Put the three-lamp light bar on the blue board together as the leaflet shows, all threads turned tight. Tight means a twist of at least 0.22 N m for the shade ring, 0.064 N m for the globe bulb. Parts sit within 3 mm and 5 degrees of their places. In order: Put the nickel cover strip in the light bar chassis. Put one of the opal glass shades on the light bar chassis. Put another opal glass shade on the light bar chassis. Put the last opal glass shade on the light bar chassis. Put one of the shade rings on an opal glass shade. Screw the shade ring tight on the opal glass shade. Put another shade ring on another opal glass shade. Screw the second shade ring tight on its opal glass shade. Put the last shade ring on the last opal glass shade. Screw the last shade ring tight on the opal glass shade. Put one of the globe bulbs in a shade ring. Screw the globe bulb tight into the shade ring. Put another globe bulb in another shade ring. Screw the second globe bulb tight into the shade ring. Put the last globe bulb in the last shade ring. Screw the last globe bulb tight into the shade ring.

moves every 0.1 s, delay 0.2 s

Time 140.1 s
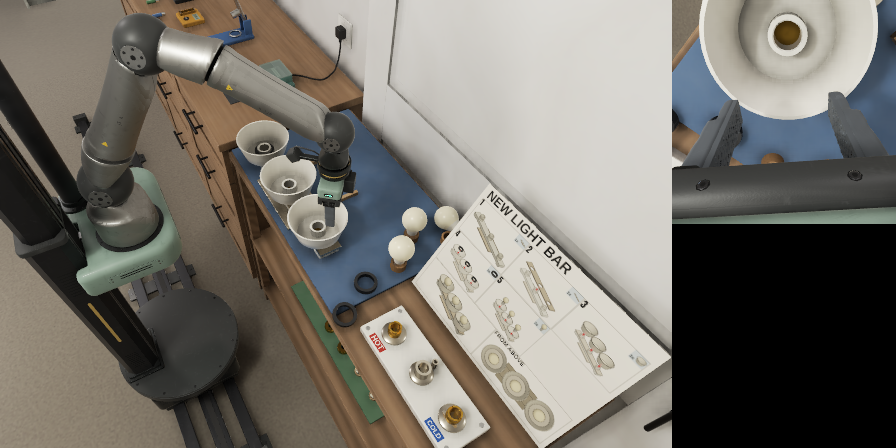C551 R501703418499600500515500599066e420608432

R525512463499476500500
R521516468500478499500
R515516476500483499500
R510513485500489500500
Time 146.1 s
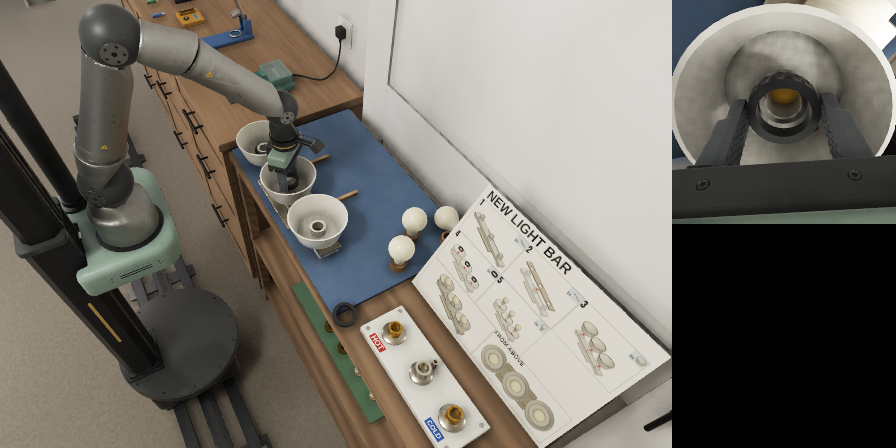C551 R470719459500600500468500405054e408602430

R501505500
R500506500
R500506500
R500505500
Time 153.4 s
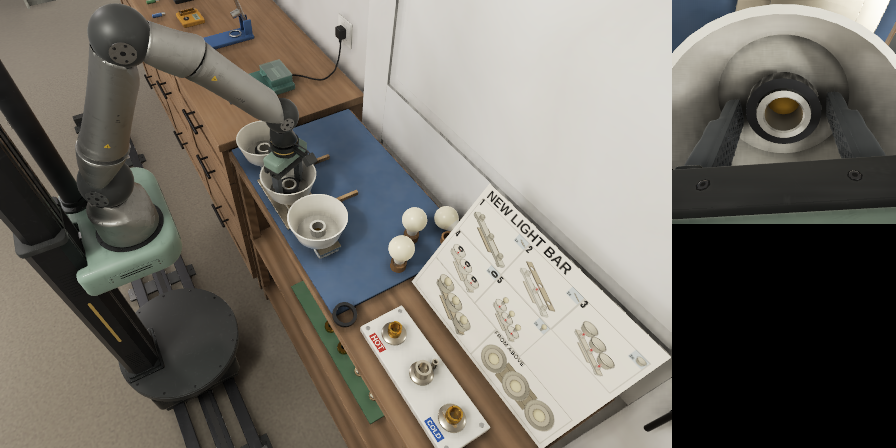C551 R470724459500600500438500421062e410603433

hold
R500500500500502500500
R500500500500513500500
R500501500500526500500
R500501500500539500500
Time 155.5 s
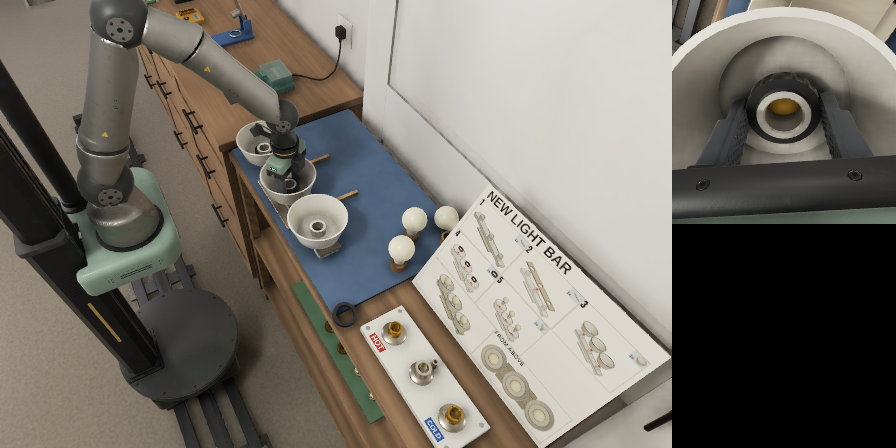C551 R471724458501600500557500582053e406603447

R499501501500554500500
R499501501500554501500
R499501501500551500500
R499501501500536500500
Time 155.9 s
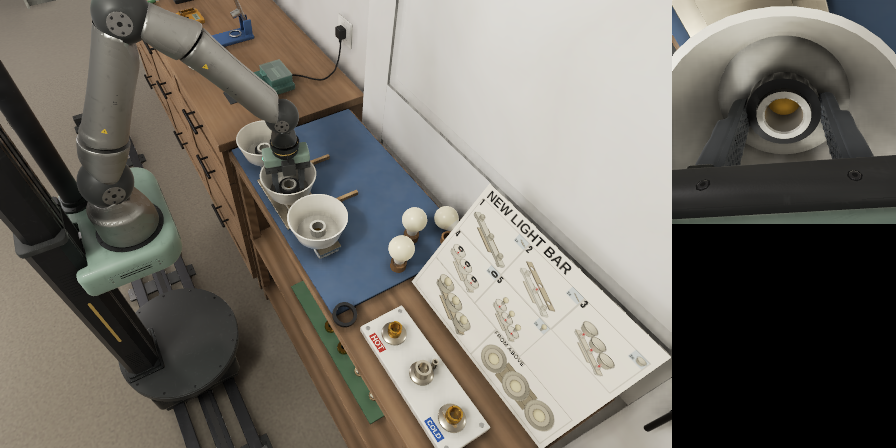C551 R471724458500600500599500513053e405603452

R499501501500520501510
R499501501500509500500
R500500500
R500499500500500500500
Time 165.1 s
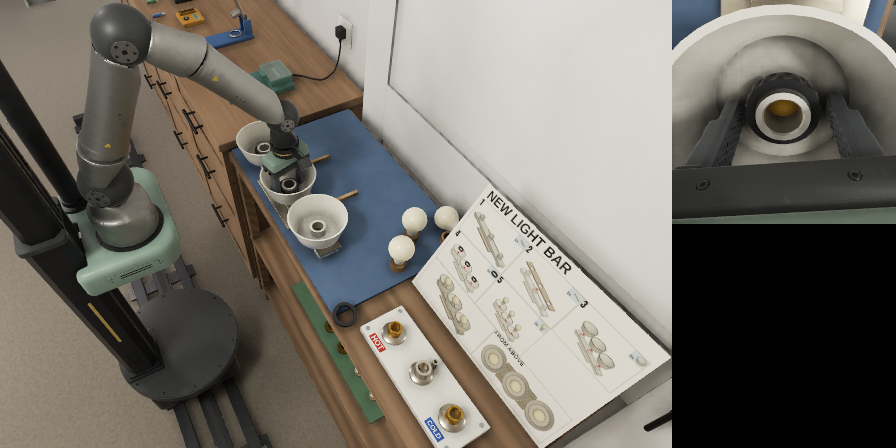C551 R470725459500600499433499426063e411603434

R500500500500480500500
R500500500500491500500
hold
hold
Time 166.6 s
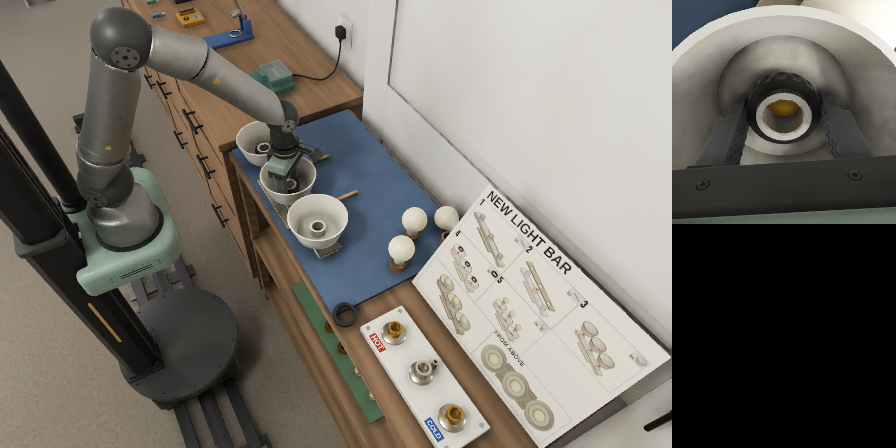C551 R470725459500600500458500409053e411603431

R500500500500550500500
R500500499499550500500
R500500499499550500500
R499500499499550500500
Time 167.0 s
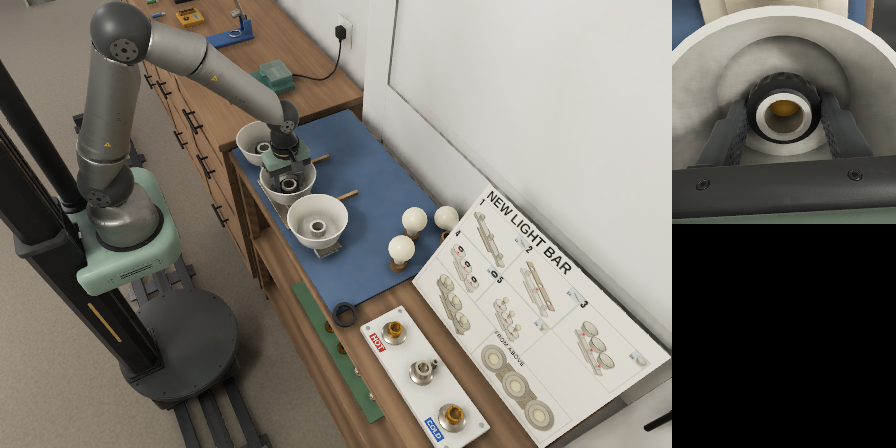C551 R470725459500600500408500461053e410603435

R499500499499550500500
R499500499499549500500
R499500499499550500500
R499500499499550500500
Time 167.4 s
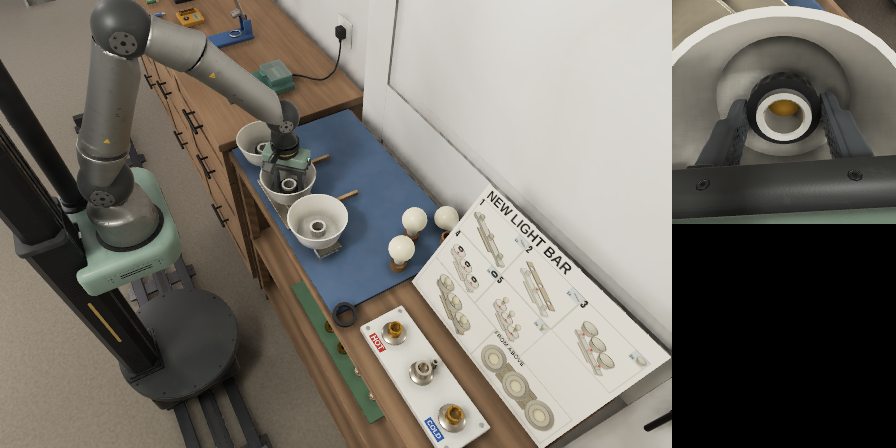C551 R471725459500600500407500536053e409603439

R499500499499550500500
R499500500499550500500
R498500500499550500500
R498500500499549500500
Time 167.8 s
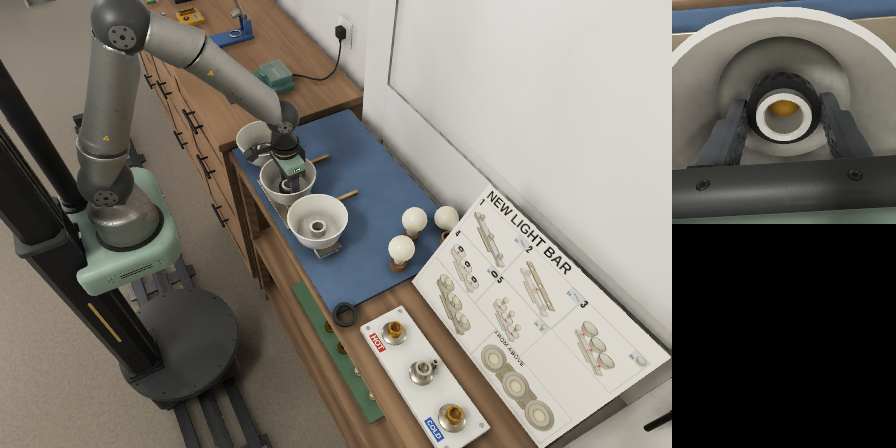C551 R471725459500600500459500591053e408603443

R498500500499549500500
R498500500499550501500
R498500500500550501500
R498500501500550501500
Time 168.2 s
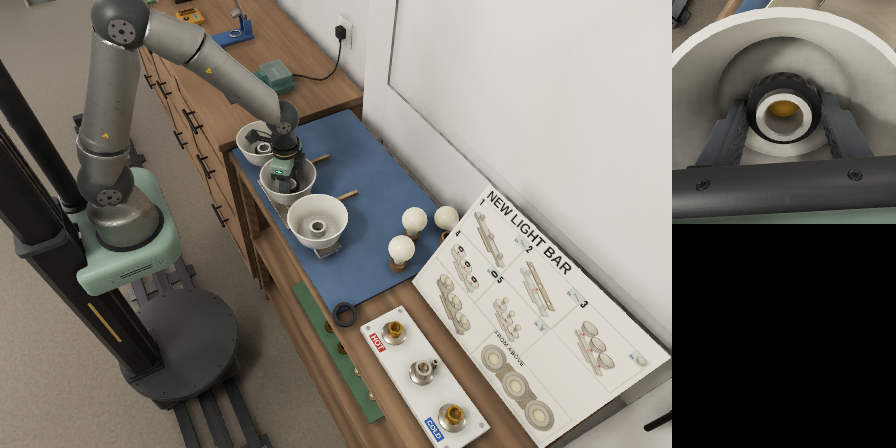C551 R471725459501600500533500594053e407603446

R499500501500550501500
R499500501500549501500
R499500501500549501500
R499500501500550500500
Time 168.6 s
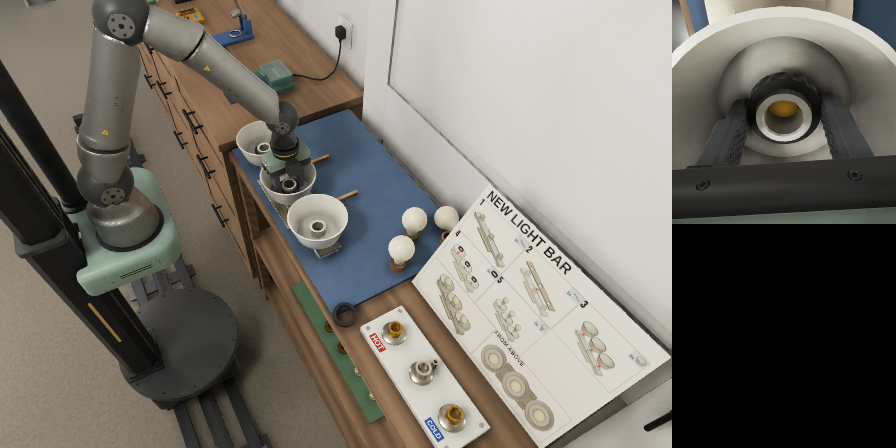C551 R471725458501600500590500544053e406603450

R499500501500549500500e499501507
R499500501500539500500
R500500501500530500500
R500500501500523500500
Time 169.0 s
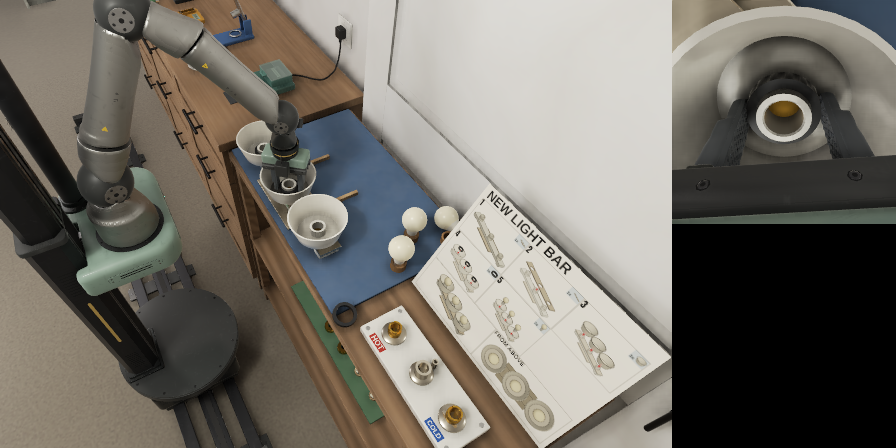C551 R471725458500600500595500470053e405604454

R500500501500519500500
R500500501500515500500
R500500501500512500500
R500500501500512500500
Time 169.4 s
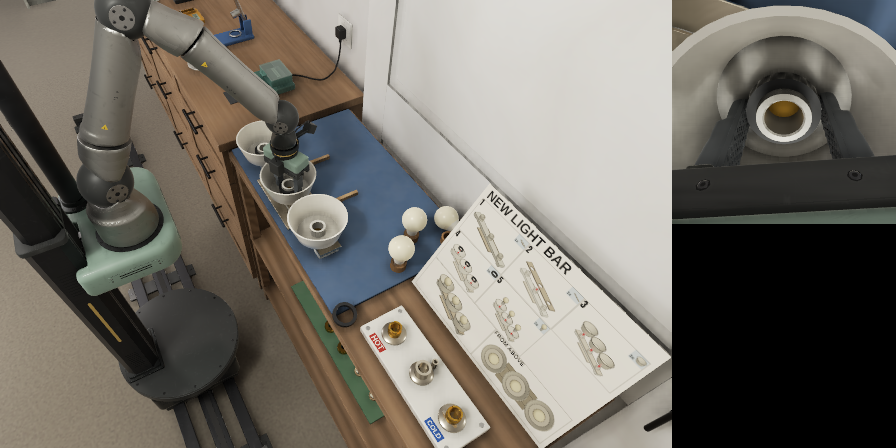C551 R470725458500600500577500436053e405604457

R500500501500512500500
R500500501500508500500
hold
hold
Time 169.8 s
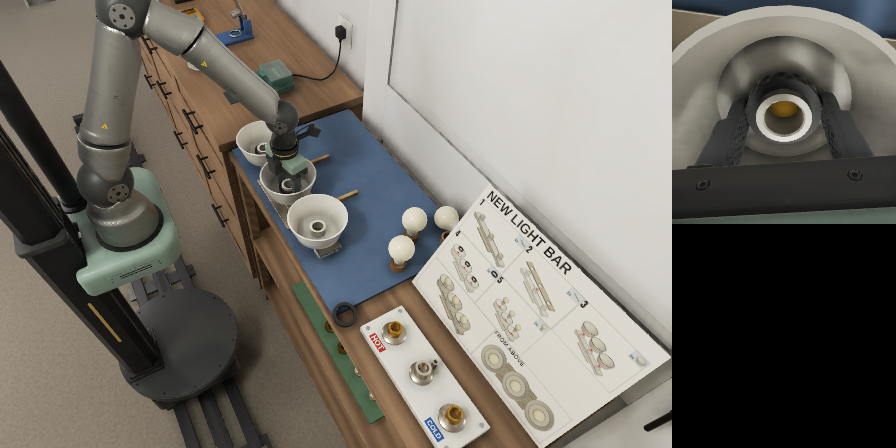C551 R470725458500600500565500424053e404604458

R500500501500501500513
hold
hold
hold
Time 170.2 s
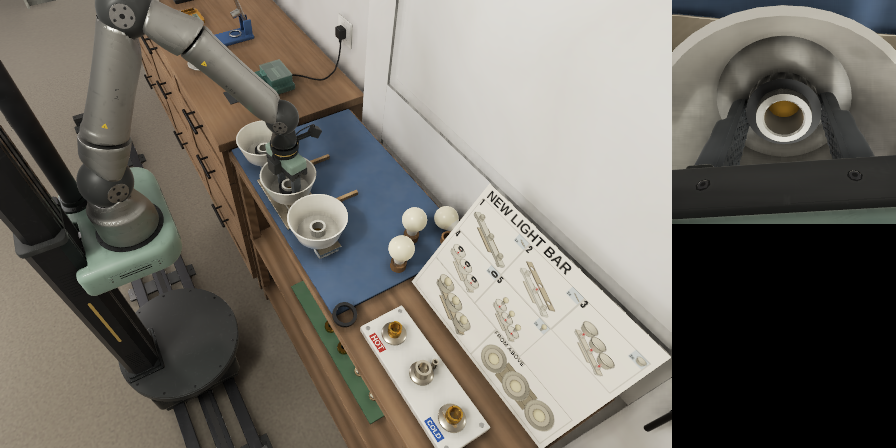C551 R470725458500600500563500423056e404604458

R500499499
R500494500500496500500
R500486500500491500500
R500475500500484500500
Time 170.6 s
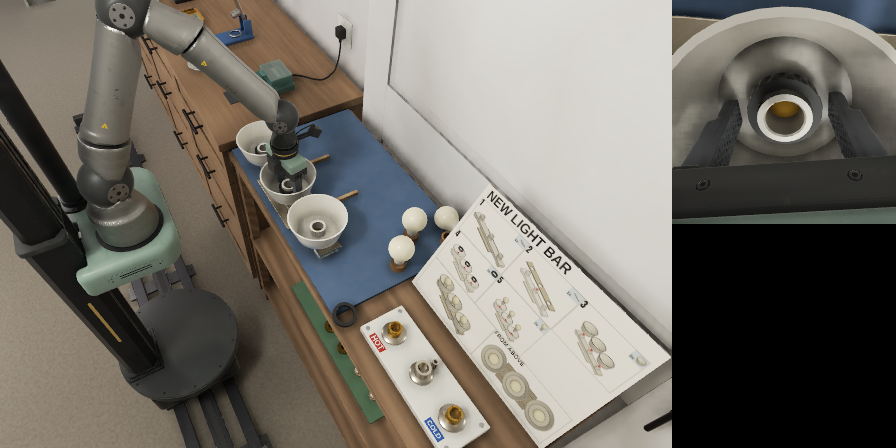C551 R470725459500600500563500423066e404604458

R501465497500477500500
R505461487501472501500
R510464475502470502500
R515476465503470501500
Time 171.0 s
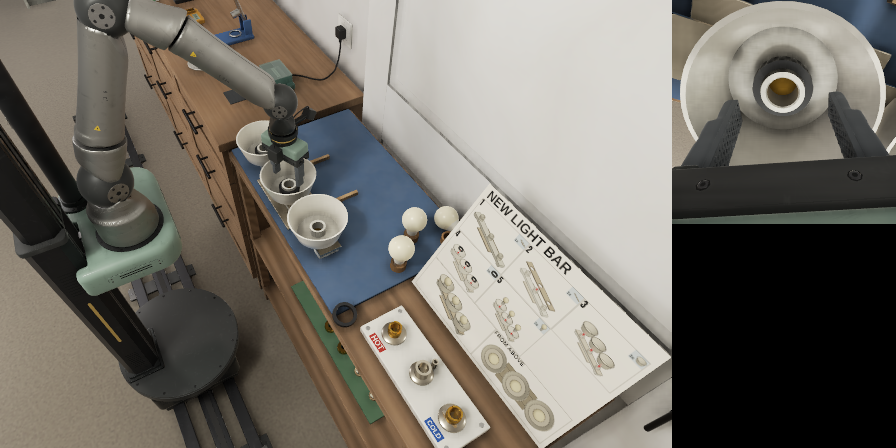C551 R471712458500600500583500444066e398601452

R518488458504471501500
R520495454504472501500
R519499454503473501500
R518500454504473500500
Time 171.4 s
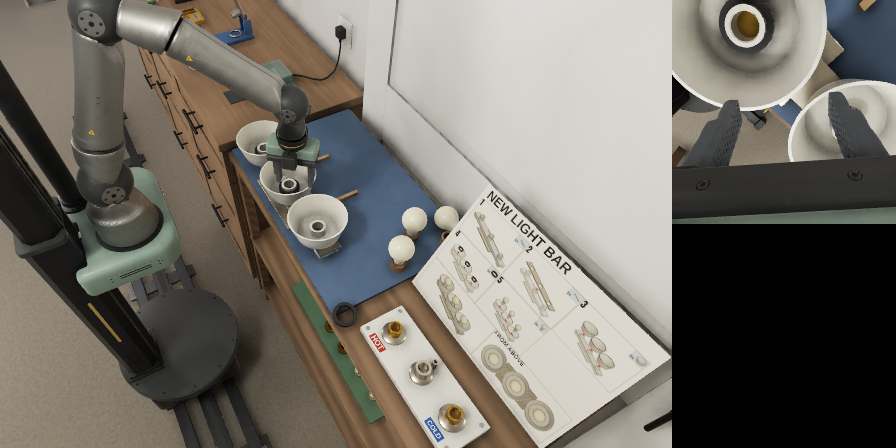C551 R478703441498600505599503486066e399600445

R520500454504472499500
R520500453504472499500
R519500454504473499500
R519500453505473499500
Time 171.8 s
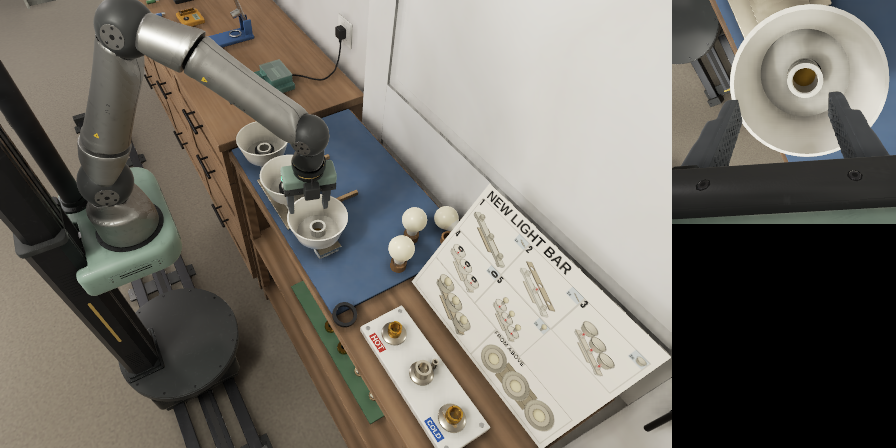C551 R486702420495599509596502528066e410603440

R519500454505473498500
R519501454505473497500
R519501454505473497500
R519503454505472497500
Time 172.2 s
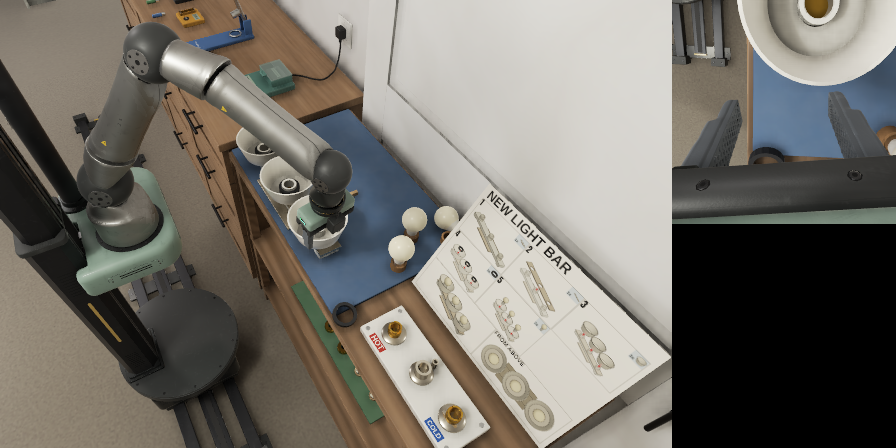C551 R495702399492599514576497565066e423610430

R518507455505472497500
R516513460506473497500
R514519466505476497500
R510518475504482497500
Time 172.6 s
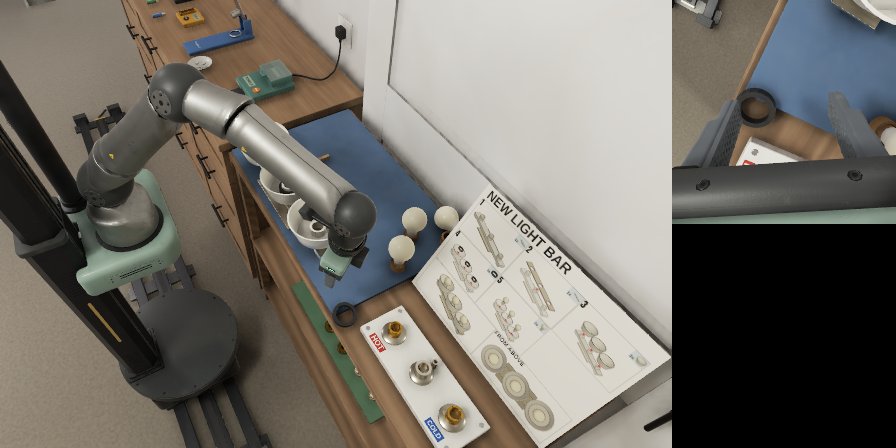C551 R503704379489598518542488590066e434620416

R506514485503487498500
R504510492501492498500
R502506496500497499500
R501502498500499499500
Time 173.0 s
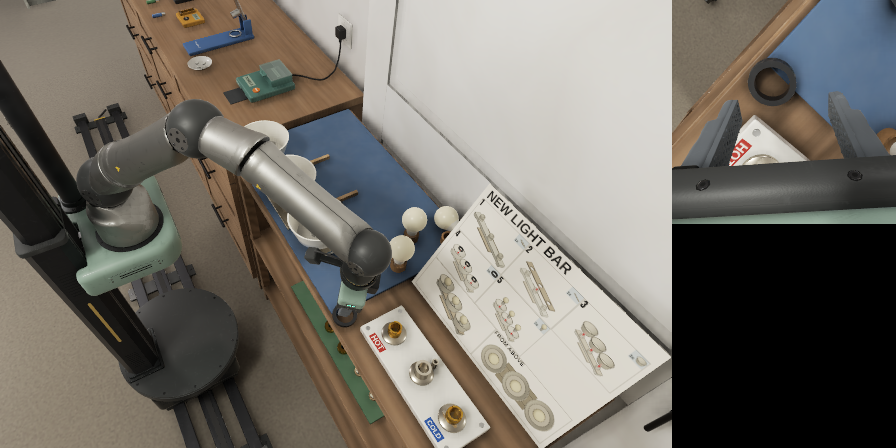C551 R507712370487597521517481597066e441630406

hold
R500500500500500500500
hold
R500501500
R500505501
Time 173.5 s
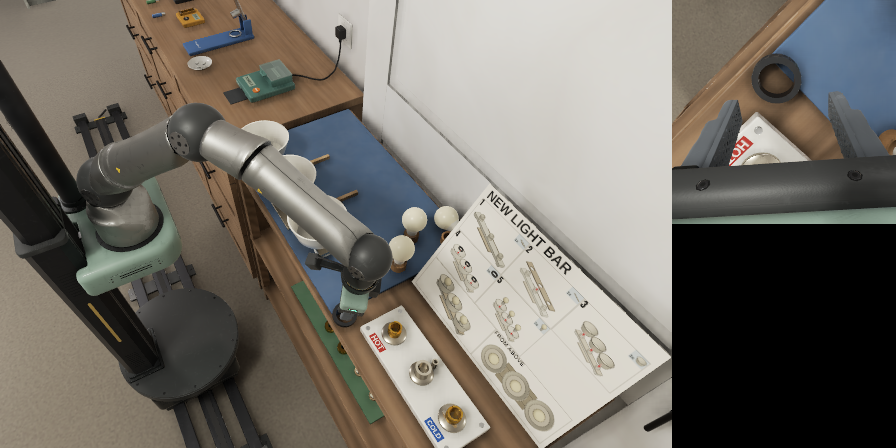C551 R507713369488597521515481597066e441631405

R500511501
R500521501
R499529501
R498532502
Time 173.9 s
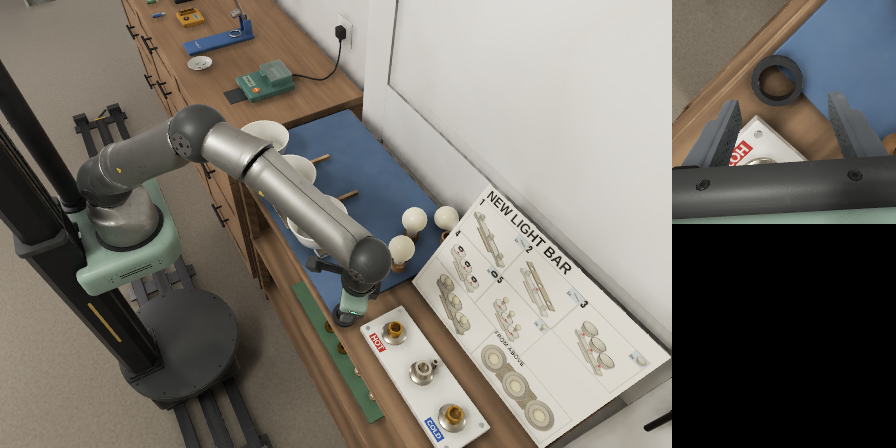C551 R507716369488597521515481597066e442632405

R498530504
R498524504
R498517503
R499509502
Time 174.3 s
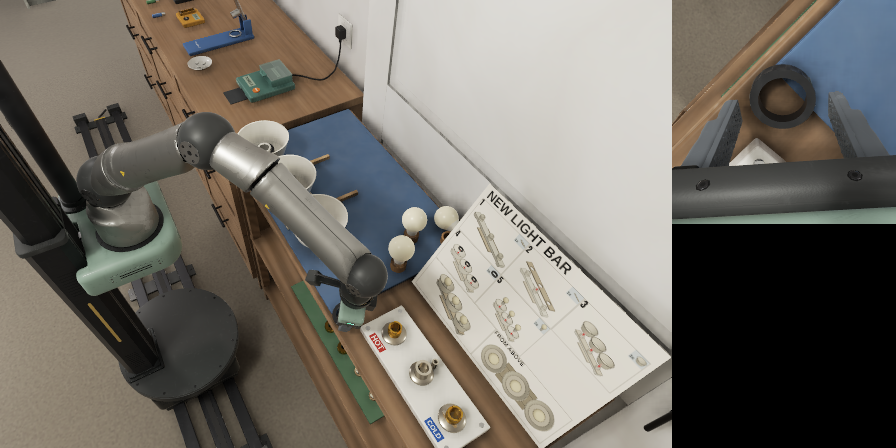C551 R506730370488597521515481597066e445635404

R499505502
hold
R500501500
hold
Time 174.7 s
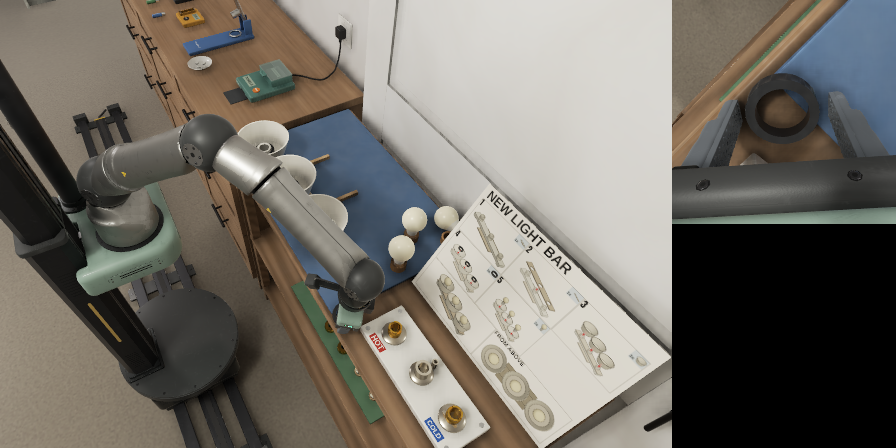C551 R506734371488597521515481597066e445637404

hold
R500501500501500500478
hold
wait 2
R500497500
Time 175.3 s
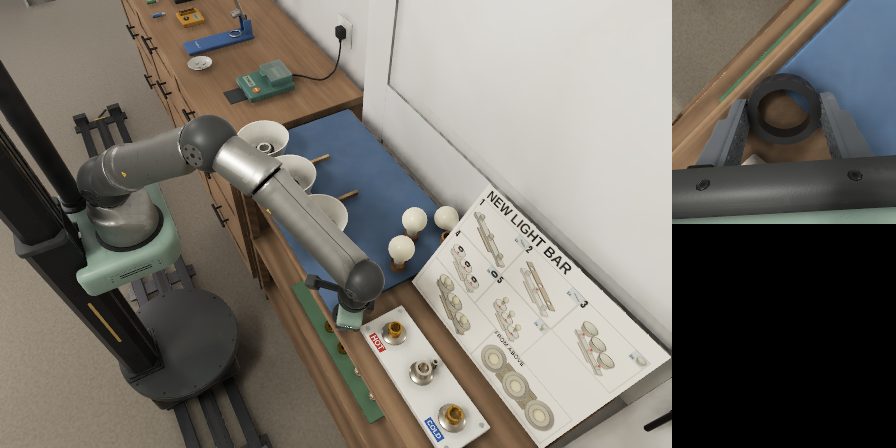C551 R506734371488597521515480597053e445637404

R500491500
R500481500500497499500
R500470501500492498500
R499463503500482496500
R498459505501469493500
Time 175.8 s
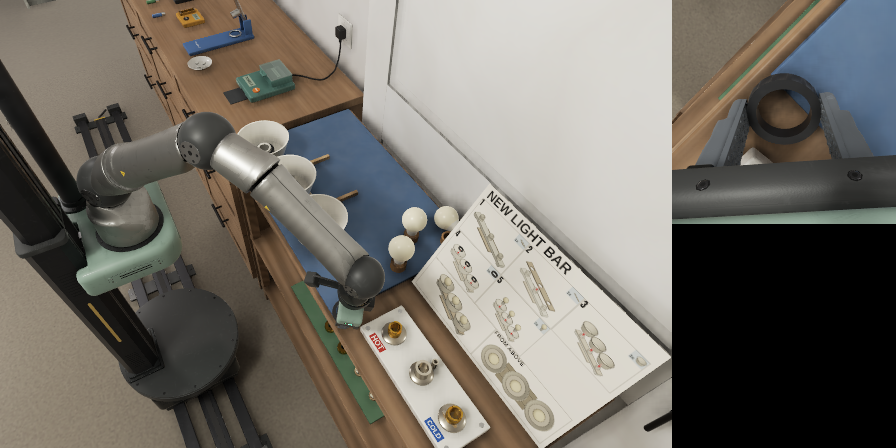C551 R506729371488597521513480597053e444635404

R497462509501461491500
R496468514501458491500
R494477520501458492500
R492485527500458492500
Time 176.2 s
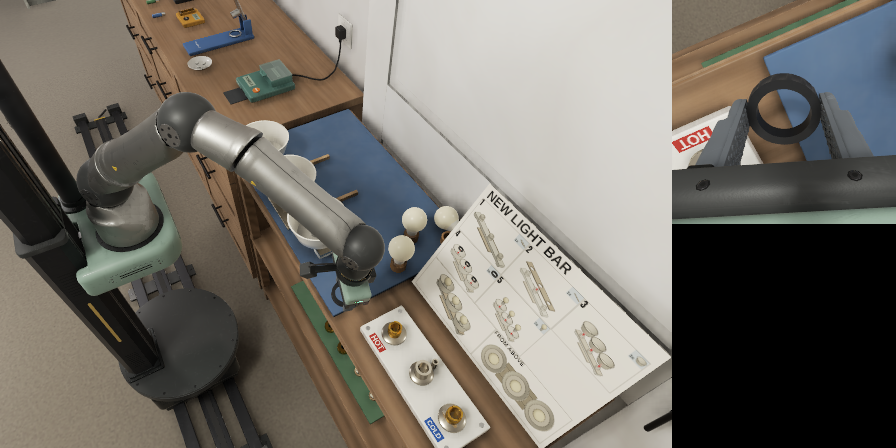C551 R505712374490598517469480593053e437625406

R490492533500458492500
R489498538500458493500
R488501539499458494500
R488501540499458494500
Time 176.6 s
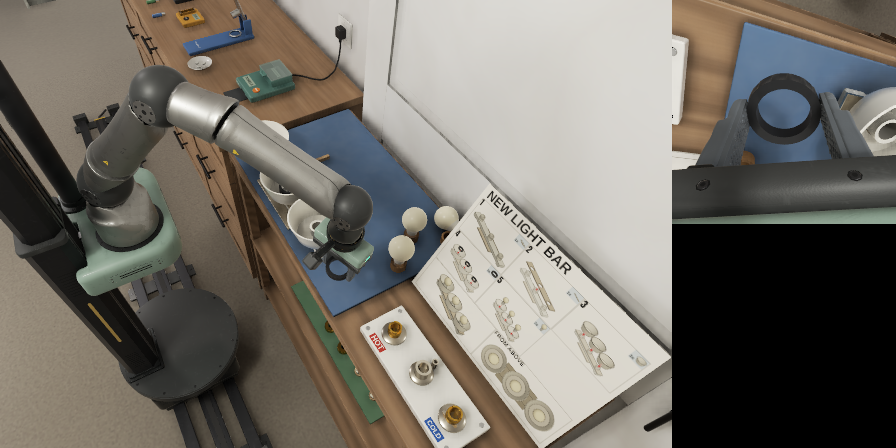C551 R502705385493599512417488555053e427616411

R487501540499458495500
R488501540499458496500
R488502540498458496500
R488504538498458496500
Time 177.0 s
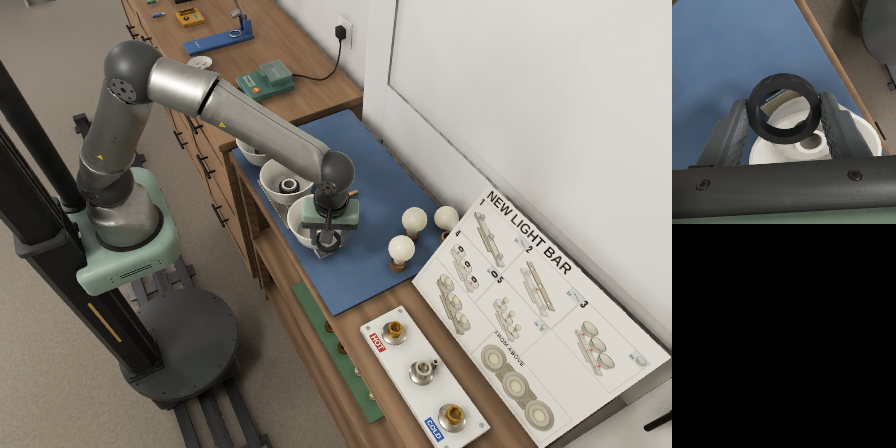C551 R496706403496600507400496493053e419608416

R490510533498462497500
R493520524498468498500
R496524515499478499500
R498521506500490500500
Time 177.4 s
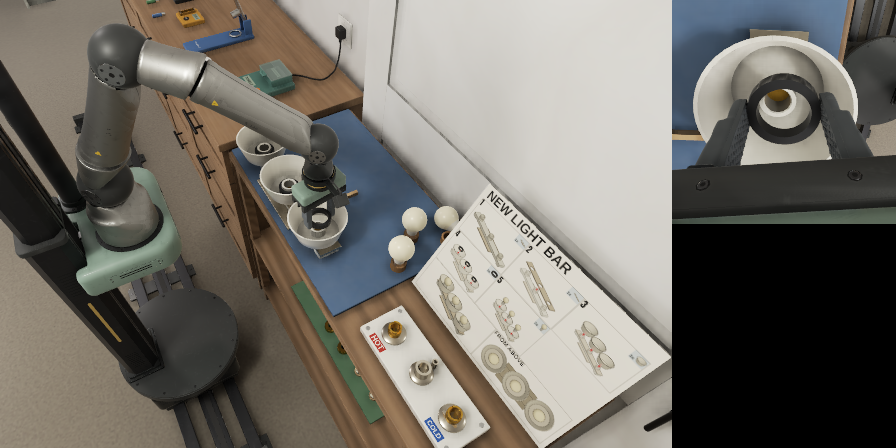C551 R491708420499600501424500435053e413605421

R499515501
R500510500
R500505500
hold
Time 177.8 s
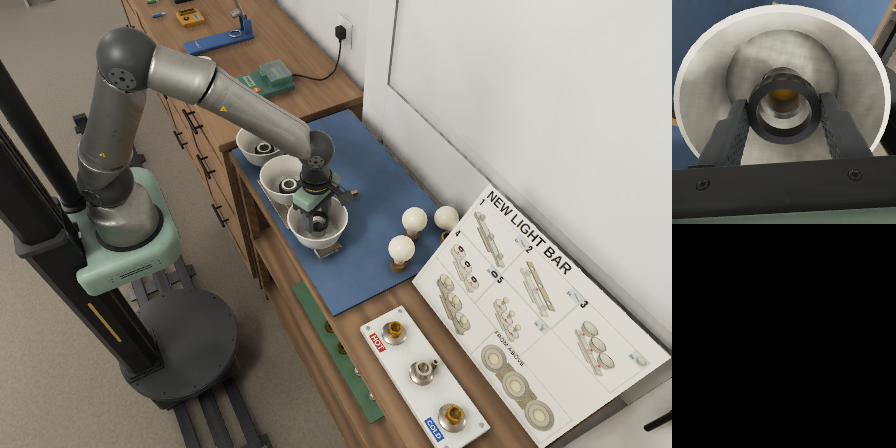C551 R490717423499600500439500421053e416606420

hold
hold
R500501500
R500502500
R500504501
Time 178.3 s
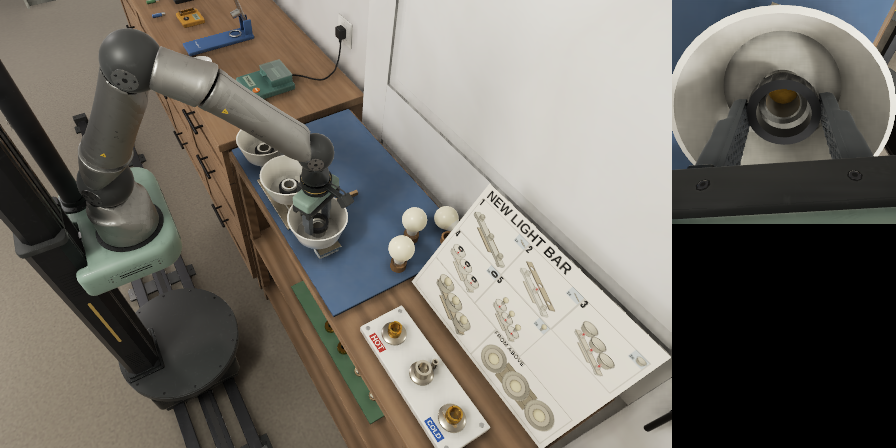C551 R490719423500600500439500421053e417607420

R500505501
R501505500
R501505499499500499500
R500505500
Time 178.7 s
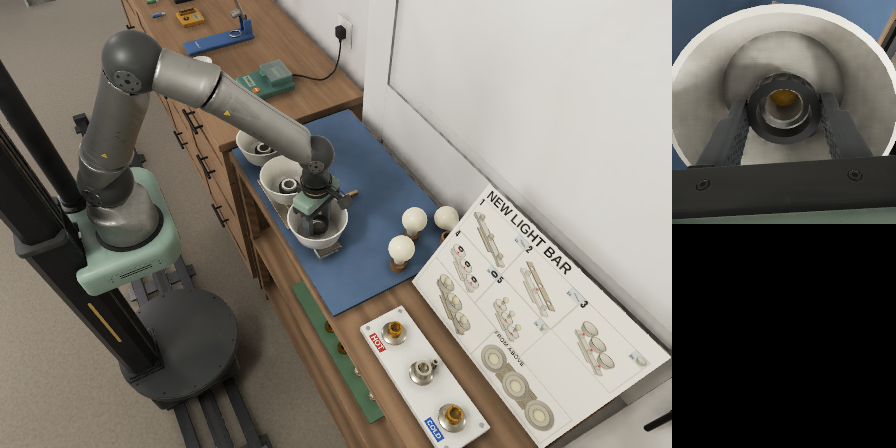C551 R490720424499600500439500421053e418607420

R499505500500500500500
R500505500
R500505500
R500504500
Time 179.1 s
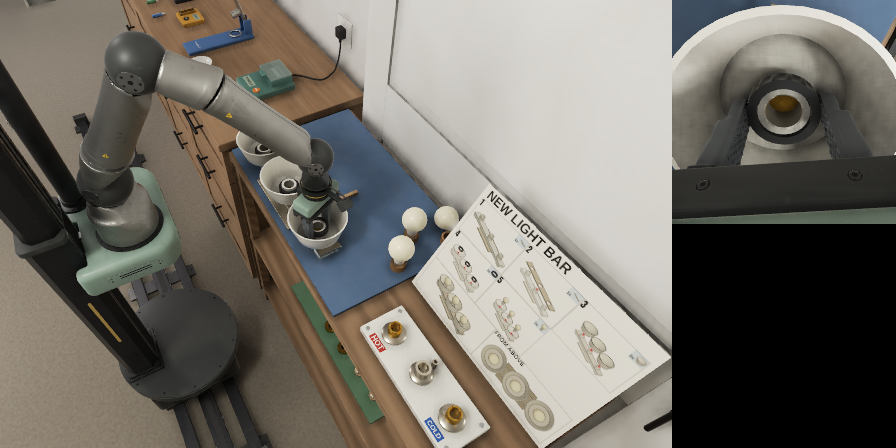C551 R490723424500600500439500421053e419608420

hold
R500500500
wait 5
R500500500500507500500
R500501500500517500500
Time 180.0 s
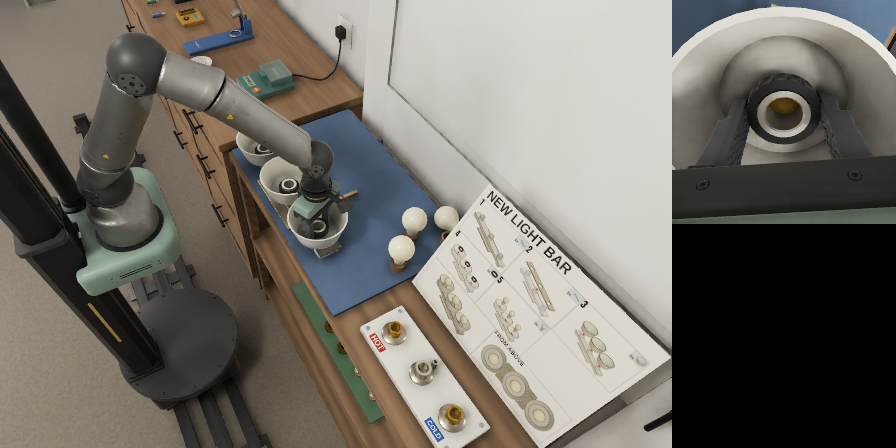C551 R490723424500600500439500421052e419608420

R500501500500533500500
R500501500500547500500
R500501500500553500500
R500501501500554500500
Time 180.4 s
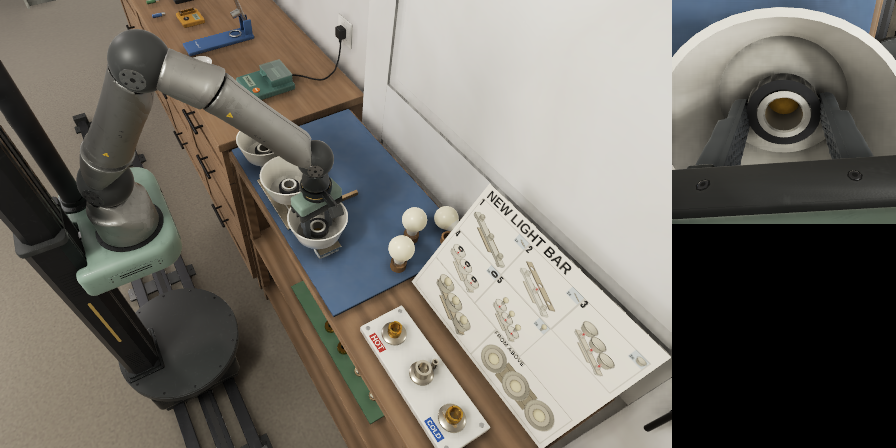C551 R490723424500600500414500449052e419608422

R500501501500554500500
R500501500500554500500
R500501500500554500500
R500501500500555500500
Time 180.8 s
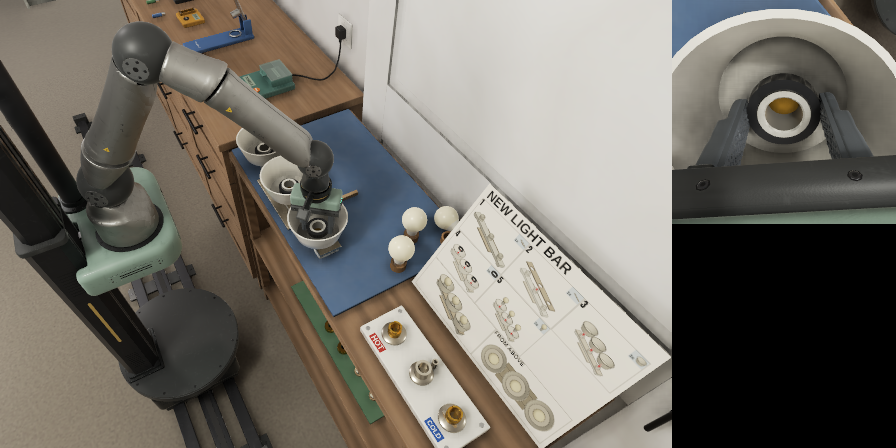C551 R490723424500600500404500529052e420608427

R500501501500554500500
R500501501500554500500
R500501500500554500500
R500501500500554500500
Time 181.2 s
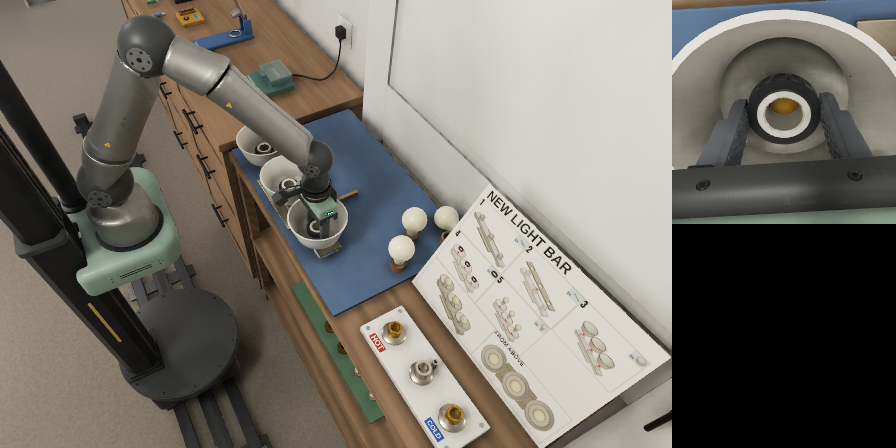C551 R490723424500600500457500590052e420608433

R500501500500554500500
R500501500500554500500
R500501500500554500500
R500501500500553500500
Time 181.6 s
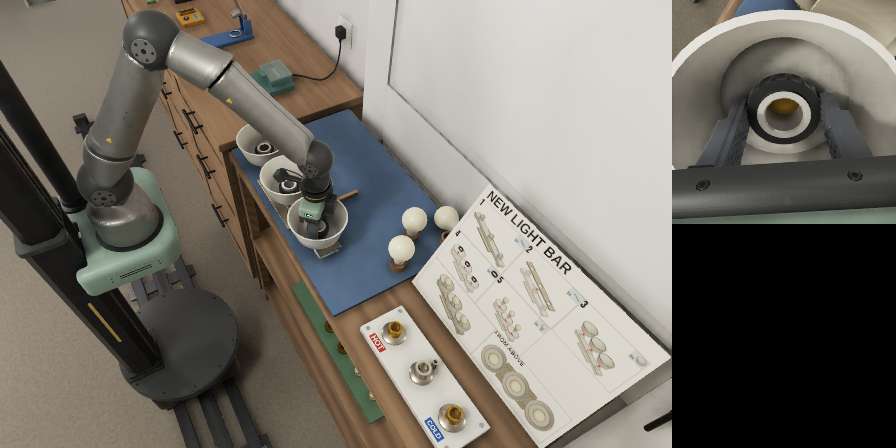C551 R490723424500600500539500592052e421609439

R500501500500554500500
R500501500500554500500
R500501500500554500500
R500501500500554500500
